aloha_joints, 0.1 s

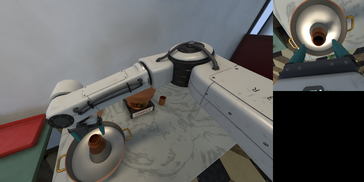R joints 12 99 -104 105 95 -75 -85, 794 277 269, 0 0 -100, -7 -100 0, 88. Torso joints 456. Base. Camera 524 164 664, 75 -29 -60, -35 -93 0
[0.217, 1.724, -1.809, 1.838, 1.656, -1.302, -1.477, 0.94, 0.456, 0.000, 0.000, 0.000]

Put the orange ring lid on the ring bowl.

[0.215, 1.723, -1.810, 1.834, 1.656, -1.302, -1.478, 0.94, 0.456, 0.005, 0.008, 0.000]
